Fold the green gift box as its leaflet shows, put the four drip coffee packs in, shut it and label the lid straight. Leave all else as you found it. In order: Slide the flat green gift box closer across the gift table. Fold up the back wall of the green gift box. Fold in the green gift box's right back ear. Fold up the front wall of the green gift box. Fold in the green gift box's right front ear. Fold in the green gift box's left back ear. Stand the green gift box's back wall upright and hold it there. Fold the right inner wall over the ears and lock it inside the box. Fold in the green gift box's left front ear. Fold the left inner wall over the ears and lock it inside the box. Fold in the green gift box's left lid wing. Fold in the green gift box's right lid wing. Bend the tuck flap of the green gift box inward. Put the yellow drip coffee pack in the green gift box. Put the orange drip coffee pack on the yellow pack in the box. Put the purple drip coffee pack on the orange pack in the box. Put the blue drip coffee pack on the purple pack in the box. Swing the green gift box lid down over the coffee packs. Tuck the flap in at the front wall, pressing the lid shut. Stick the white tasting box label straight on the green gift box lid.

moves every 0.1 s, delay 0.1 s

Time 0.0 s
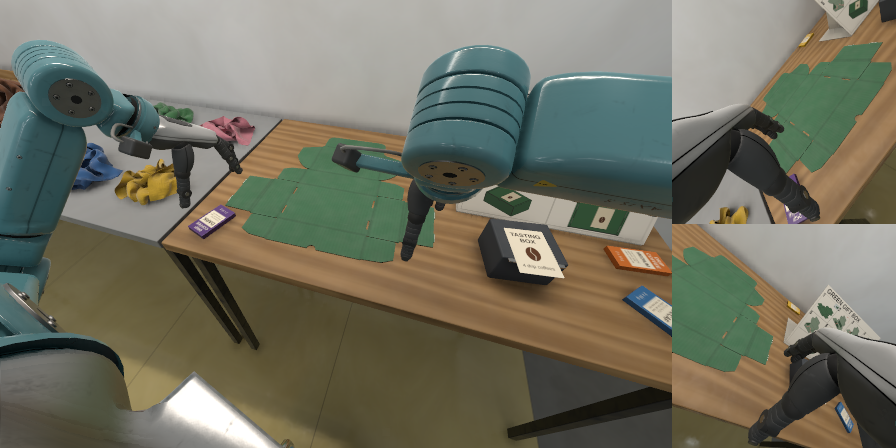C546 R533570317500600500551500586096t515488623i521606624m504606625e586522262 L445575347500600500449500414096t515512623i521394624m504394625e392576293 E531546

hold
R500497500 L500497500
R499490499e498486496 L500490499e499490499
R499481499e496474492 L499482499e498481497
R499474498501500500500e495467490 L499474499501500500500e496473497
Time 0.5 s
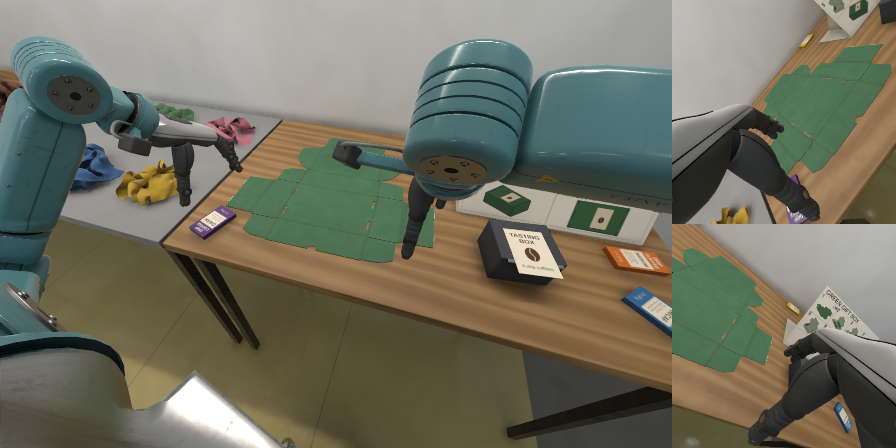C546 R533569318500600500551500586096t515488623i521606624m504606625e586520262 L446574348500600500449500414096t515512623i521394624m504394625e393575294 E531546

R500472499e495468491 L499471499e496470500
R501474501e495471492 L501474500e496471500
R501477501e496475493 L501478501e497474499
R500480500e496477494 L500480501e497476498
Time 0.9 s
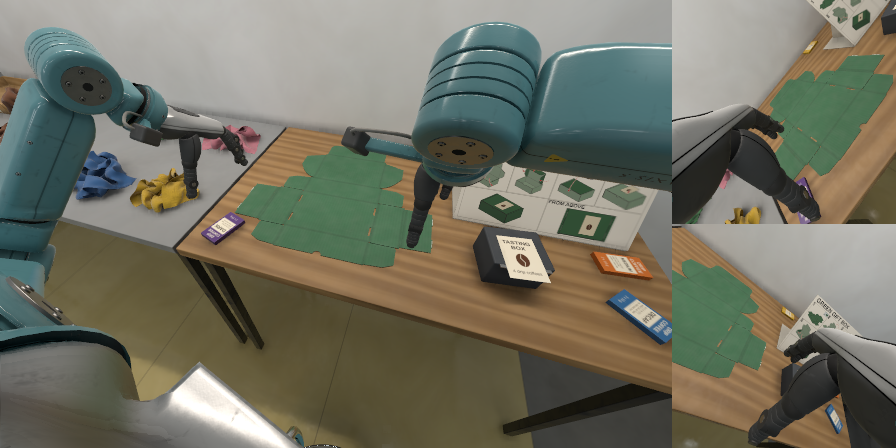C546 R535567321500600501551499586096t515488623i521606624m504606625e586517262 L448573352500600501449501414096t515512623i521394624m504394625e393573298 E531546

R500482500e496478494 L500481500e498477497
R500484501e496478495 L500483500e498478496
R501488501e497481496 L500488501e499482495
R501495501499500500500 L500495501499500500500
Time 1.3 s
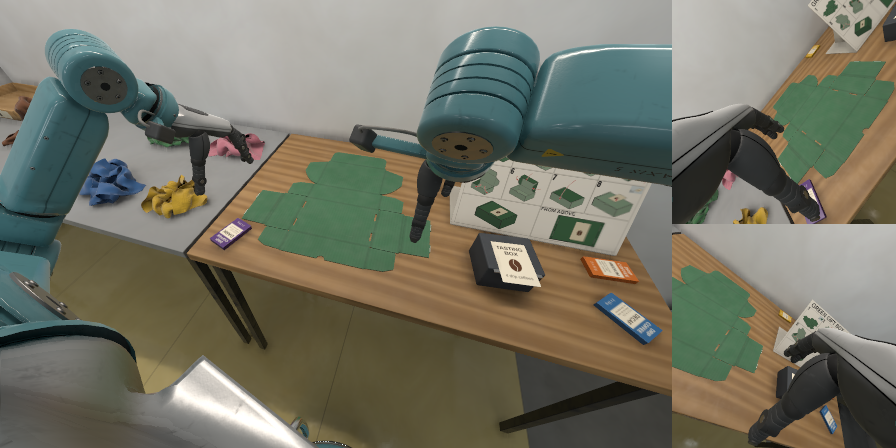C546 R537569325500600501551500586096t515488623i521606624m504606625e586517263 L450575355500600501449501414096t515512623i521394624m504394625e394572300 E531546

hold
L501501501
hold
hold
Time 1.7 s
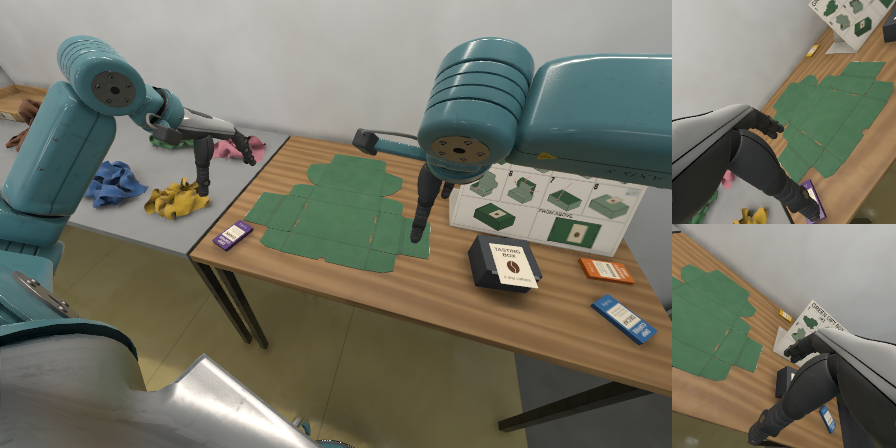C546 R538570325500600499551501586096t515488623i521606624m504606625e586517263 L450575356500600500449500414096t515512623i521394624m504394625e394572300 E531546

hold
B501505504
B504516515
B507531529
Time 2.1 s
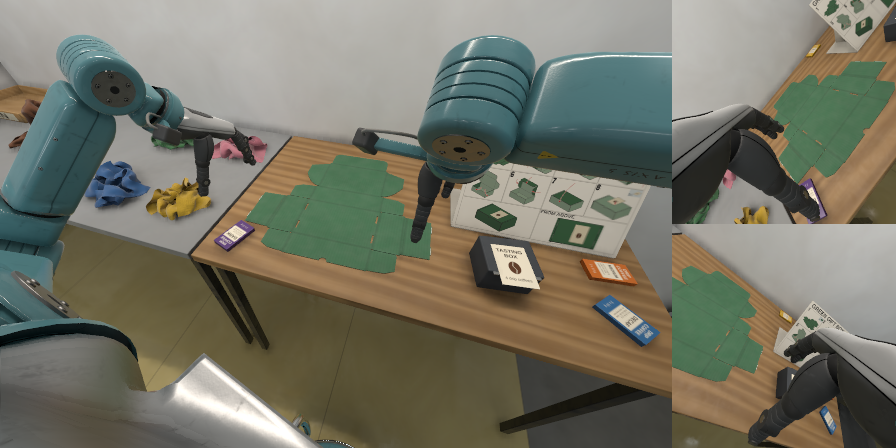C546 R537570325500600500551500586096t515488623i521606624m504606625e585517264 L450575356500600500449500414096t515512623i521394624m504394625e393572301 E531546

B509544541
B511552548
B511554550
B511550547
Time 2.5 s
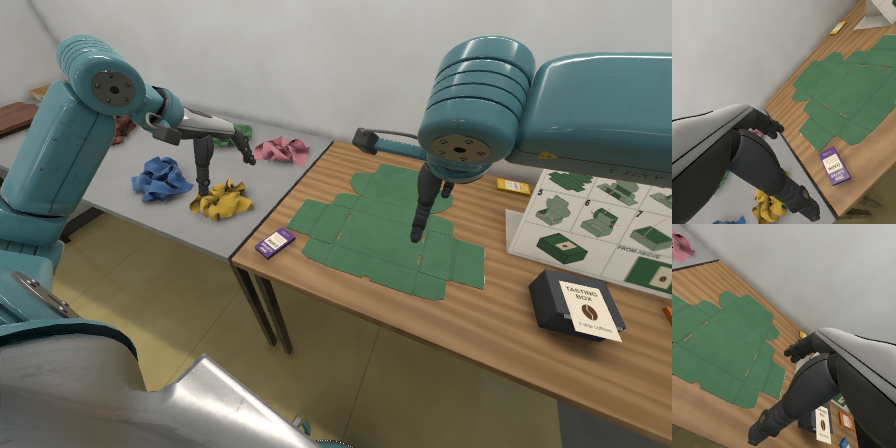C546 R538570325500600499551500586096t515488623i521606624m504606625e586517263 L450575356500600500449500414096t515512623i521394624m504394625e394572299 E531546

B509542539
B506529527
B502513513
hold
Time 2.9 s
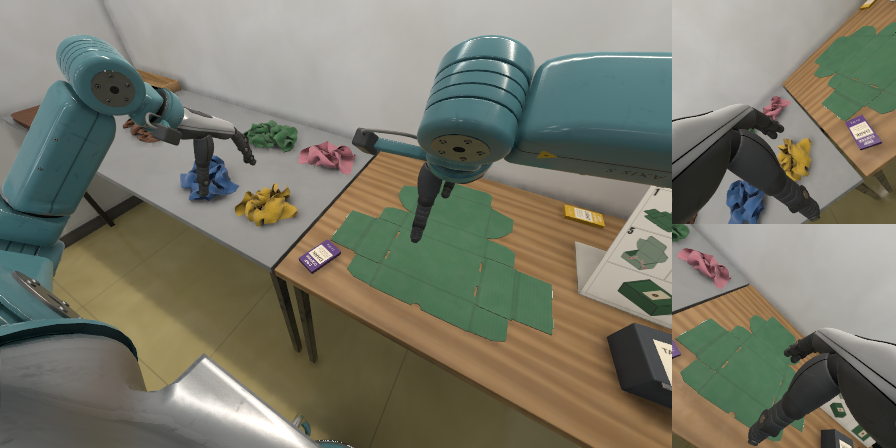C546 R538570325500600499551500586096t515488623i521606624m504606625e587517262 L450576356501600500449500414096t515512623i521394624m504394625e395572299 E531546

L503498497
hold
hold
hold
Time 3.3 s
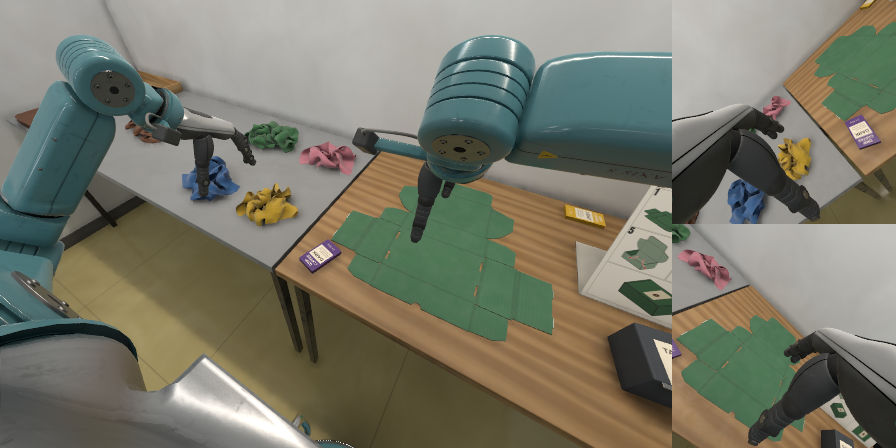C546 R538570325500600500551500586096t515488623i521606624m504606625e587517263 L450575355500600500449500414096t515512623i521394624m504394625e394572299 E531546

hold
E499500
E486500
E459501
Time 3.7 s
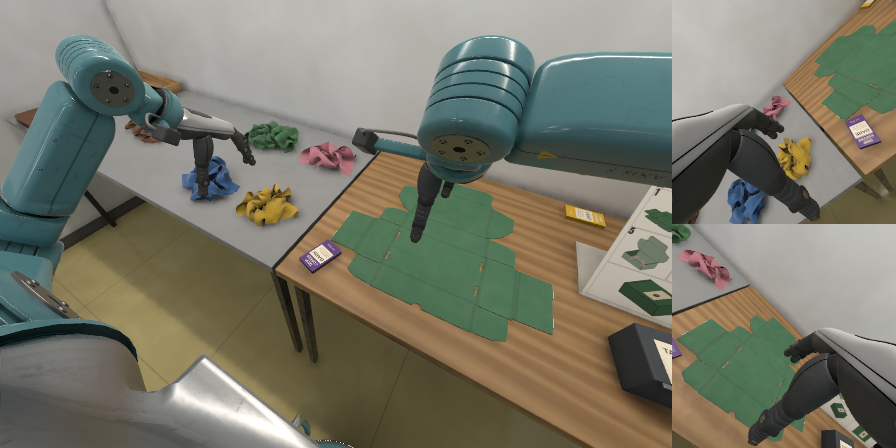C546 R537570325500600500551500586096t515488623i521606624m504606625e586517263 L450575355500600500449500414096t515512623i521394624m504394625e394572299 E531546

E425502
E397502
E385503
E391502
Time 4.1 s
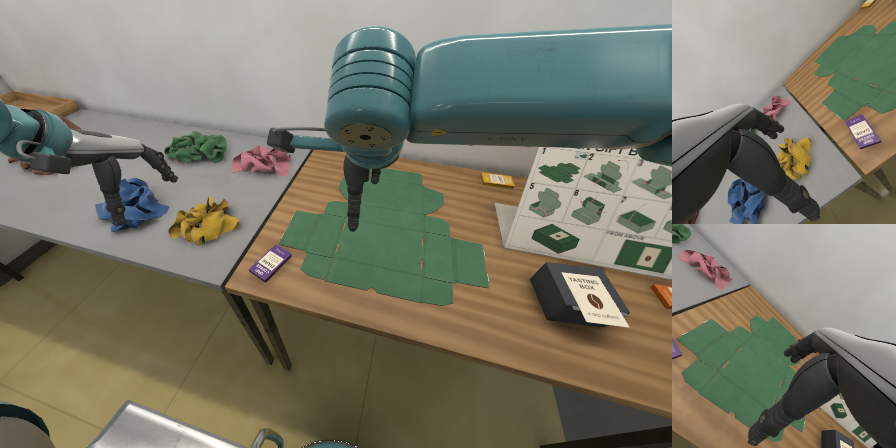C547 R499570331500600500515500599096t515488623i521606624m504606625e568517293 L406575326500600500485500401096t515512623i521394624m504394625e376572253 E509547

E415502
hold
hold
hold
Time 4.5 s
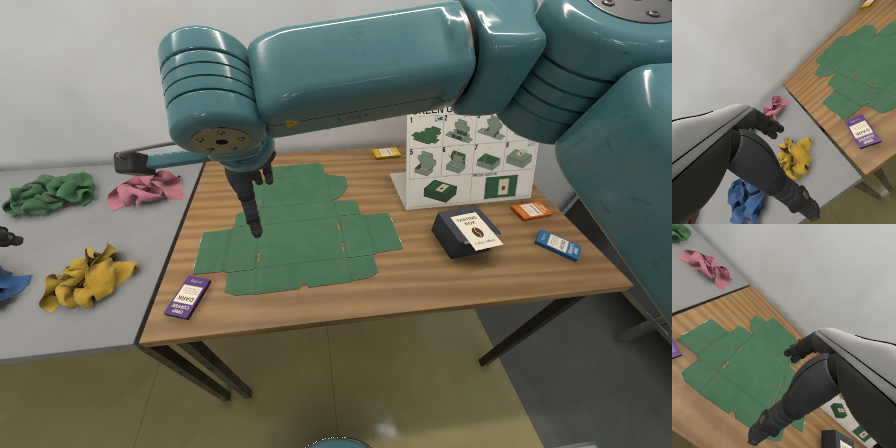C547 R470570326500600500486500599096t515488623i521606624m504606625e547517309 L383575295500600500514500401096t515512623i521394624m504394625e375572217 E492547

hold
hold
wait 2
B498499500
B492499501
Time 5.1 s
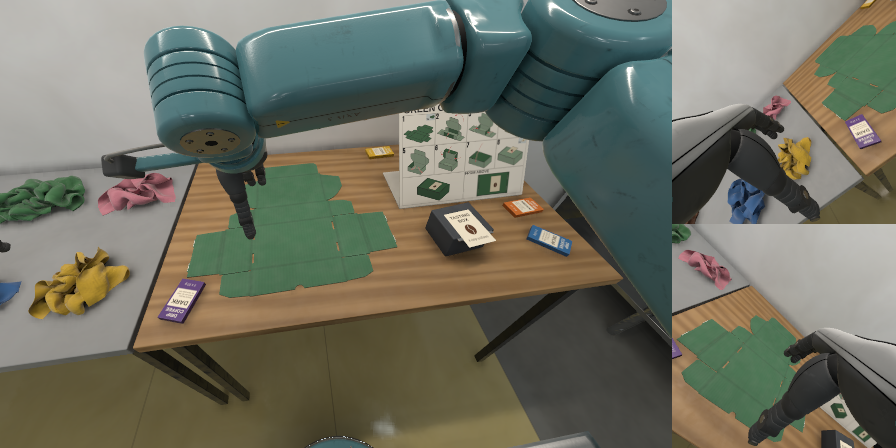C547 R470570326500600500485500599096t515488623i521606624m504606625e547517309 L382575294500600500515500401096t515512623i521394624m504394625e375572216 E492547

B486499502
B487499502
hold
hold
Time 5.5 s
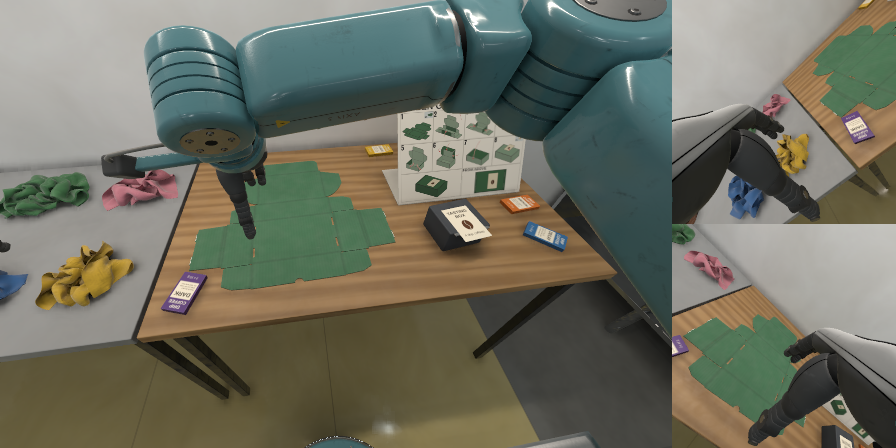C547 R470569326500600500485500599096t515488623i521606624m504606625e546517310 L382575294500600500515500401096t515512623i521394624m504394625e375572217 E492547

hold
hold
hold
hold
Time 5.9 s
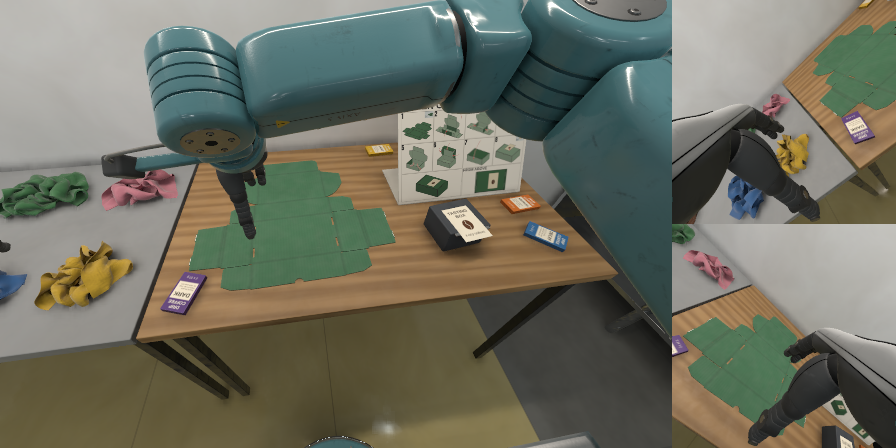C547 R470570326500600500485500599096t515488623i521606624m504606625e547517309 L382575294500600500515500401096t515512623i521394624m504394625e375572216 E492547

hold
hold
hold
hold
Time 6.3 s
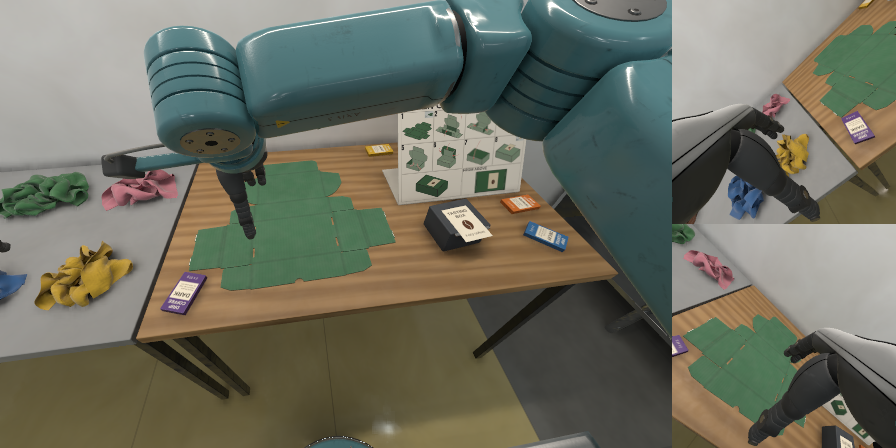C547 R470570326500600500485500599096t515488623i521606624m504606625e547517309 L382575294500600500515500401096t515512623i521394624m504394625e375572216 E492547

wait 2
R512510514 L510510507500503500500t500496501i500504501m500504500
R524521529499500500500 L520519514500506500500t500490501i500510501m500510500
R531527537 L526524519500508500500t500489501i500512501m500512500
R530526537499499500500 L526524519500508500500t500487500i500512500m500512500
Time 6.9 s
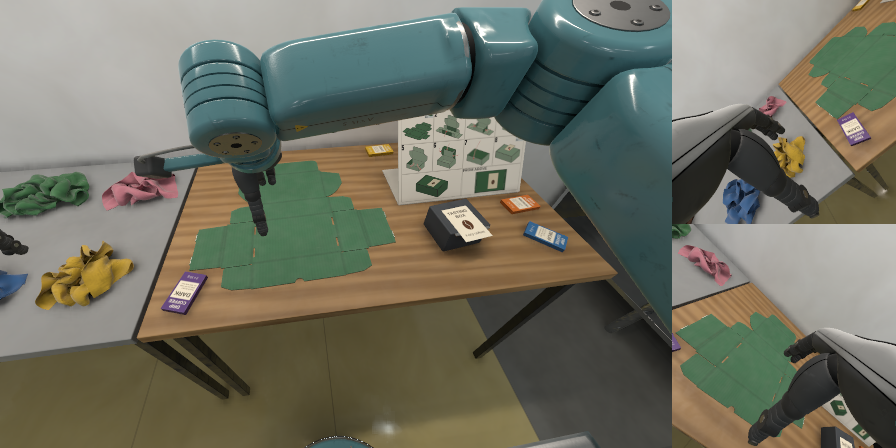C547 R474574332500600499485501599096t515488623i521606624m504606625e552519311 L386579297500600500511500401093t515507624i521400625m504398625e375573217 E492547

R529525535499499500500 L525525517500508500500t500489500i500510500m500512500
R529525535 L525524517501507500500t500492500i500505500m500503500
R530526536499500500500 L526524518501507499500t500498500i500501500m500501500
R530525536 L526524518500508499500t500496500i500502500m500501500
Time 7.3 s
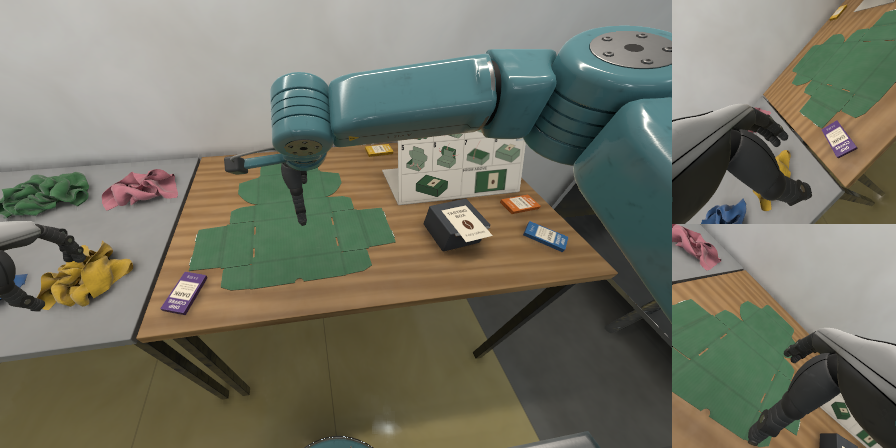C547 R488586348500600497484503599096t515488623i521606624m504606625e565528313 L398590305500600500499500400065t515493624i521413626m504411625e376575221 E492547

R530525536499500500500 L525524518500508500500t500485499i500509499m500507499
R529526535 L525524518500508500500t500499500i500501500m500502500
R529526536499500500500 L525524518501508500500t500504500m500501500
R530525536 L525524517501507500500i500496500
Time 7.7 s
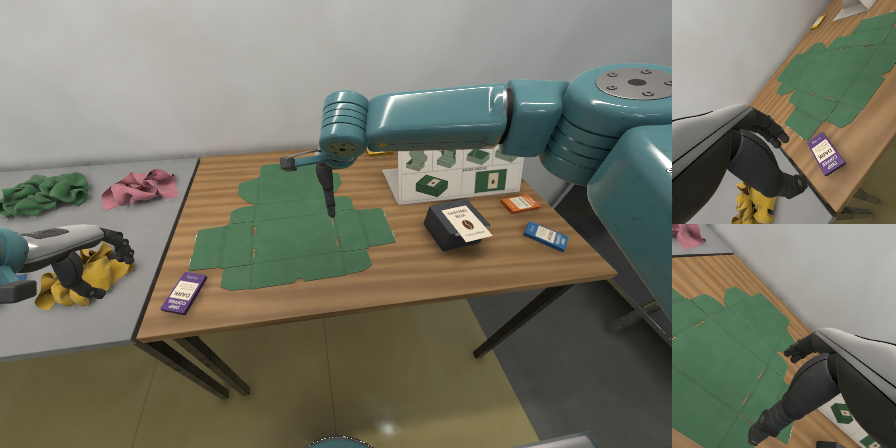C547 R500597363501600495484505599096t515488623i521606624m504606625e572535313 L409600313500600499487499401055t515486624i521417625m504415625e380581229 E492547

R530525536500499500500 L525524517501507500500
R529525535500499500500 L525525517500508500500
R529526535499500500500 L524526517500508500500
R528528534499500500500 L522528516500507500500
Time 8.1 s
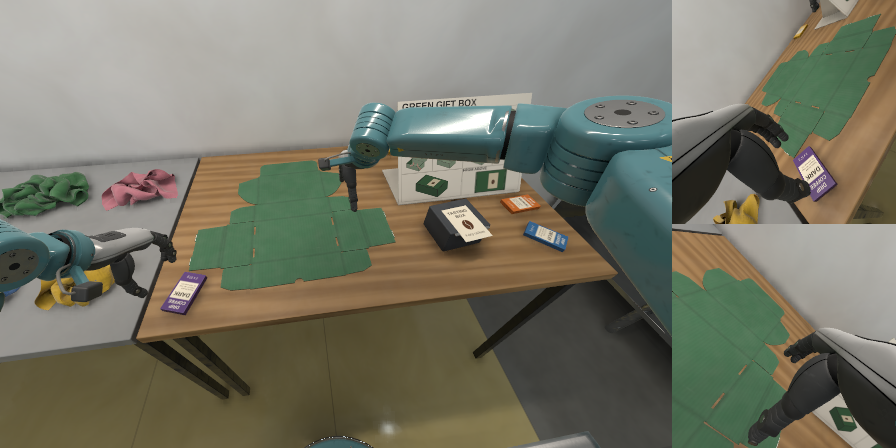C547 R511606376501600494483506598096t515488623i521606624m504606625e574541313 L418609319500600500478500403062t515492624i521414625m504415625e384586234 E492547

R525533530 L517531512500505499500
R520538525 L512534509500503499500
R512545515 L507537505501502500500
R505547506 L503536501
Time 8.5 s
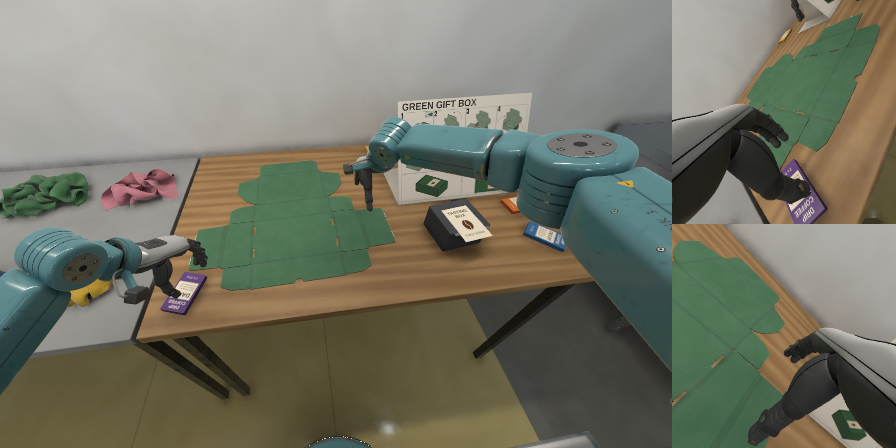C547 R521619389501600493483507598096t515488623i521606624m504606625e569550313 L425622325500600499470500405062t515492624i521414625m504415625e390592238 E492547

R501532501 L500524499
hold
hold
hold
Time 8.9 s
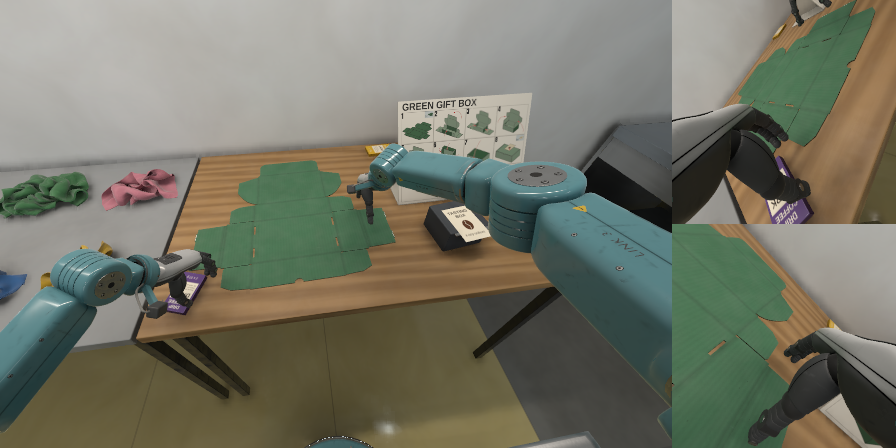C547 R523632390501600493483507598096t515488623i521606624m504606625e564558312 L426632325500600500469500405062t515492624i521414625m504415625e393594236 E492547

hold
L499508500
R500500500 L499517500500499500500
L497519501
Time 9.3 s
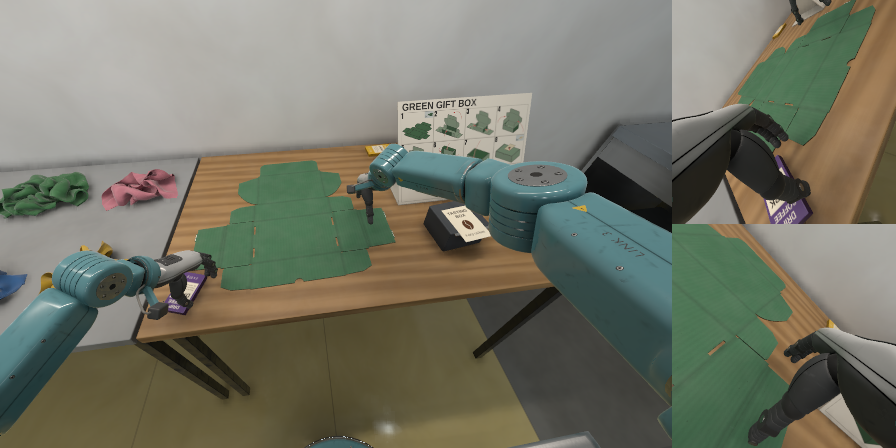C547 R523632390501600494483507598096t515488623i521606624m504606625e564558312 L426635325500600500470500405062t515492624i521414625m504415625e394595235 E492547

L493515501500499500500
L488509500500496500500
L485504499500492500500
L483500498500489500500
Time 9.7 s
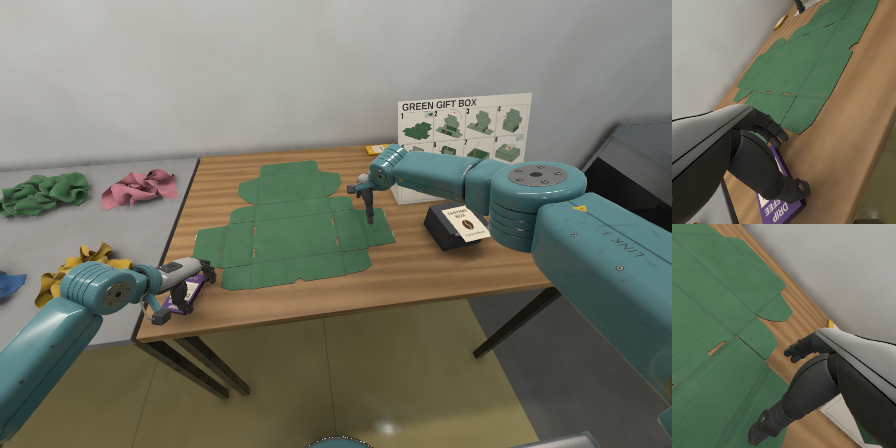C547 R523632390501600494483507598096t515488623i521606624m504606625e564558312 L421640325500600500475500403062t515492624i521414625m504415625e394596233 E492547

L483500497500487500500
L483500497500486500500
L486498497500487500500
L502485499500492500500
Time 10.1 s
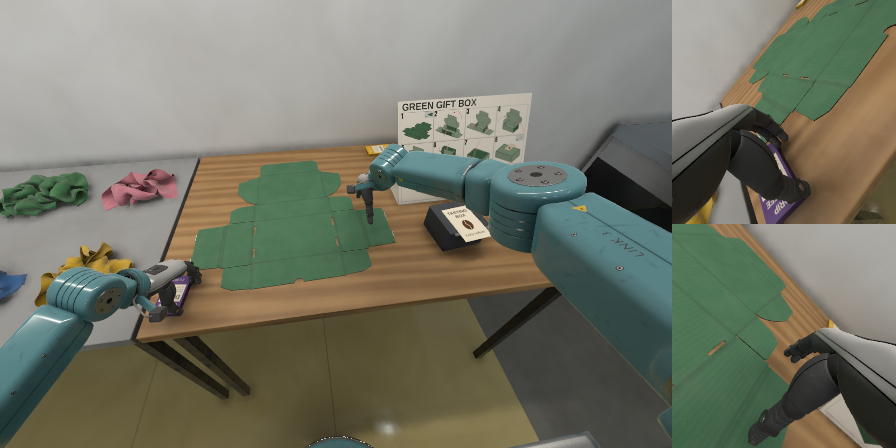C547 R523632390501600493483507598096t515488623i521606624m504606625e564558312 L415639324501600500494500400062t515492624i521414625m504415625e394597230 E492547

L517474502
L517479502500499501500
L507492501
hold
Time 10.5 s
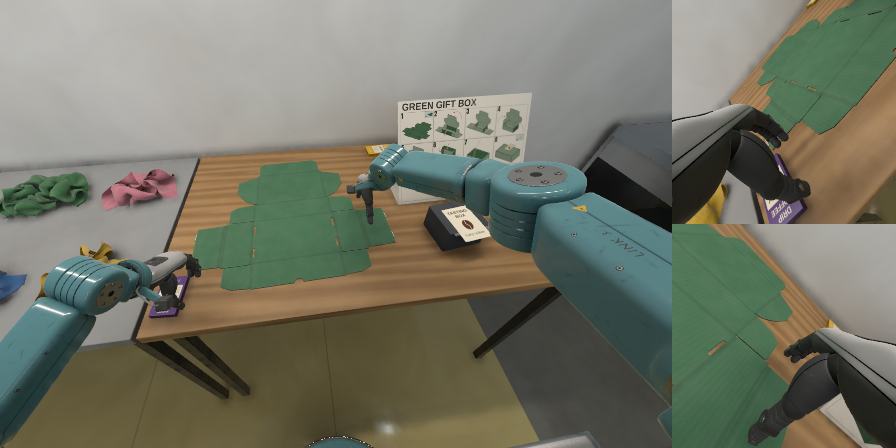C547 R523632390501600493483507598096t515488623i521606624m504606625e564558312 L420632324500600500497500400062t515492624i521414625m504415625e395597233 E492547

hold
hold
L500499519499498500500t500505500i500495500m500495500
L500497539498496500500t500511500i500489500m500489500
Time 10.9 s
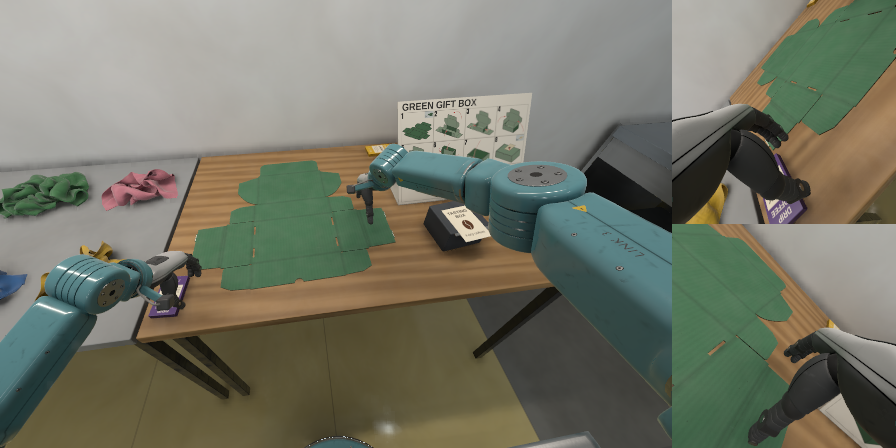C547 R523632391501600494483506598096t515488623i521606624m504606625e564558312 L420632327500600500498500400064t515493624i521413625m504414625e396597236 E492547

L501496549498494499500t500515500i500485500m500484500
L501497549498494500500t500516498i500486499m500484500
L500496548498494500500t500510498
R501500499 L500496548499494500500i500496499
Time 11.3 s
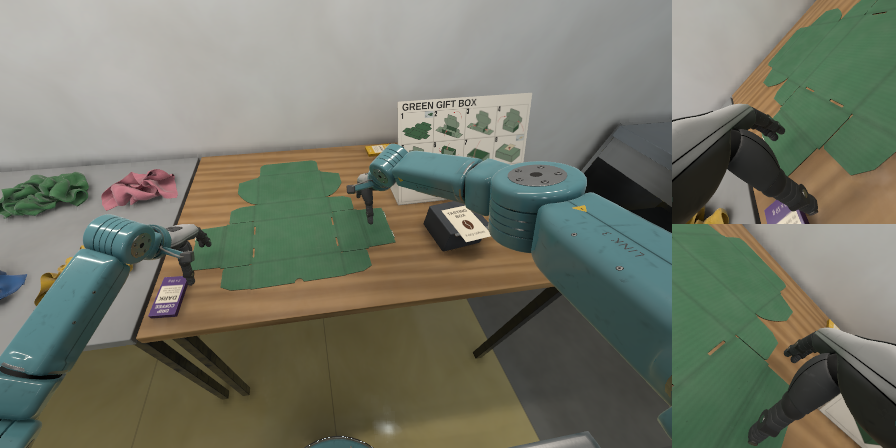C547 R523632390501600494483507598096t515488623i521606624m504606625e564558312 L420630347501600496507496400096t515510623i521395625m504395625e405595255 E492547

L500496548499494500500
L500498548499494500500
L500504544499495500500
L500511537499495501500
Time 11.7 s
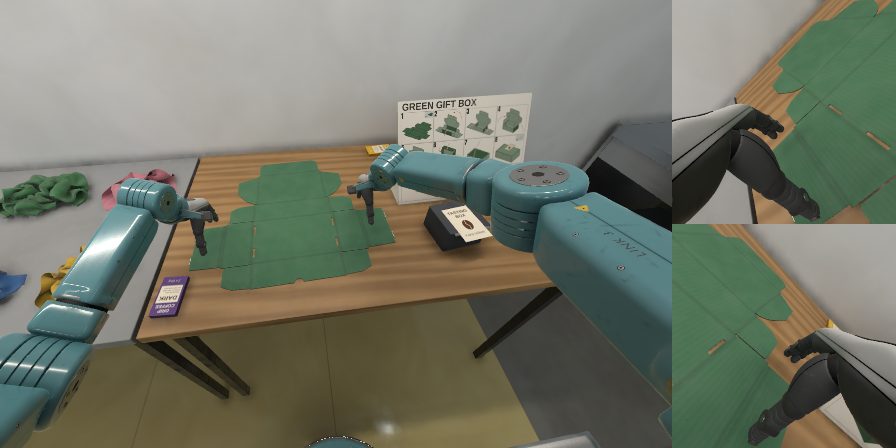C547 R523632390501600494483507598096t515488623i521606624m504606625e564558312 L420630366502600493514493401096t515512623i521394624m504394625e415586274 E492547

L500509522
hold
hold
hold
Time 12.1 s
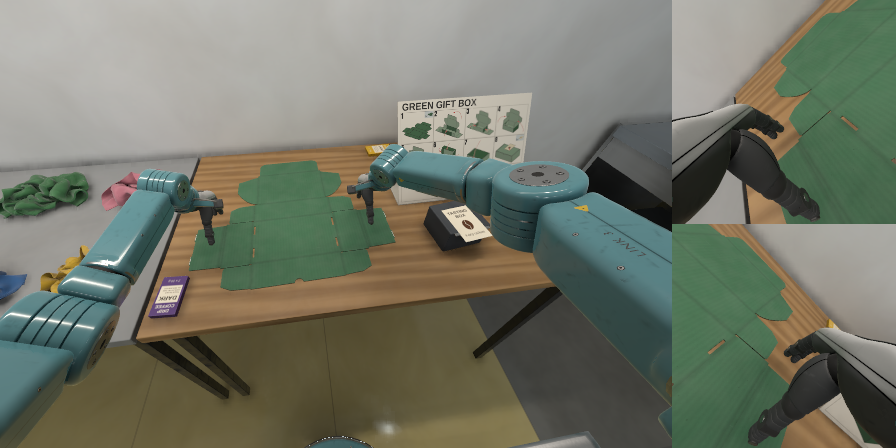C547 R523632390501600494483507598096t515488623i521606624m504606625e564558312 L420632372501600493517493402096t515512623i521394624m504394625e419581279 E492547

hold
hold
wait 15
R501511500 L500511500
R501521500 L501521500
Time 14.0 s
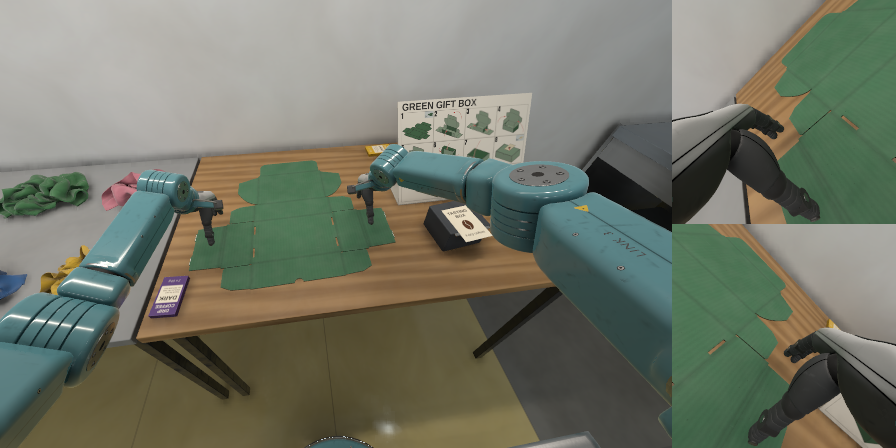C547 R523633390501600494483506598096t515488623i521606624m504606625e564559312 L419633372501600493517493402096t515512623i521394624m504394625e420582279 E492547

R500523500 L501523500
R499516500 L501516500
R500509500 L500508499
R500503500
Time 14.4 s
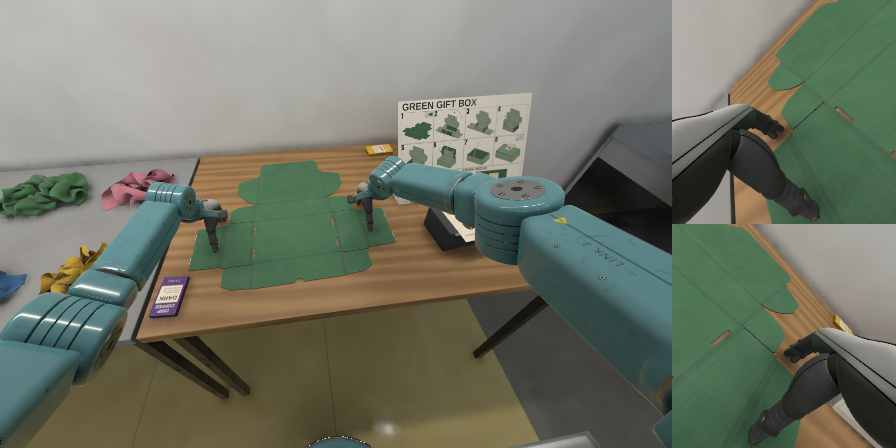C547 R523641390501600493483507598096t515488623i521606624m504606625e559564310 L420640372501600493517493402096t515512623i521394624m504394625e422582279 E492547

L499501500
hold
L500501500
hold
hold
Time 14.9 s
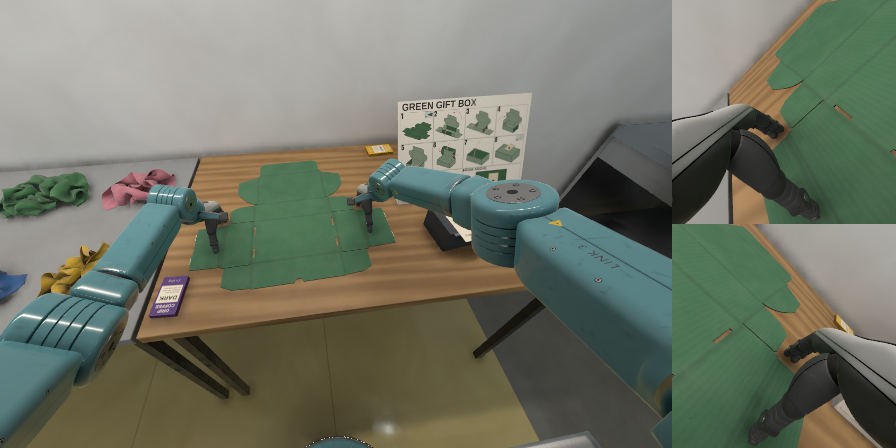C547 R523641390501600494483506598096t515488623i521606624m504606625e559564310 L420641372501600494517494402096t515512623i521394624m504393625e422583279 E492547

hold
R503500496 L502501497
R506500492 L505501493
R510500489499500500500 L509501490
R514500488 L513501489m500502501
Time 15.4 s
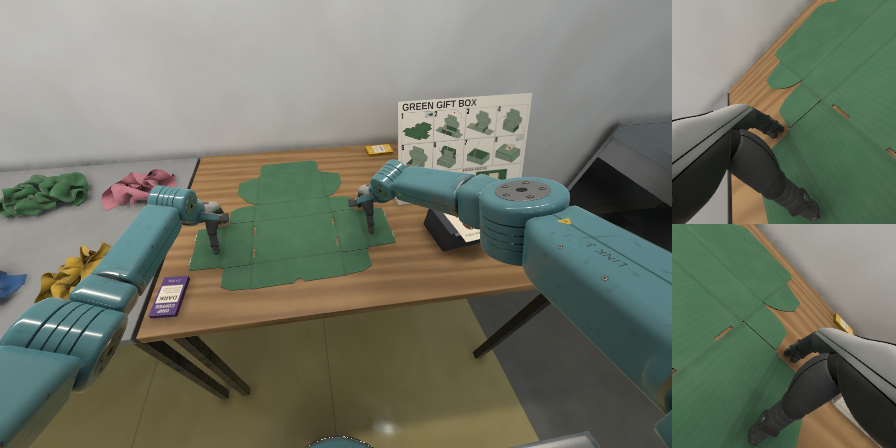C547 R525641388501600494483506598096t515488623i521606624m504607625e566562311 L421641370501600494517494402096t515512623i521394624m504392625e421586276 E492547

R516501487 L516501488
R517501483 L517501485
R515500474 L516501477499501499500m500502500
R513500466499501500500 L514501469i500501500m500503500
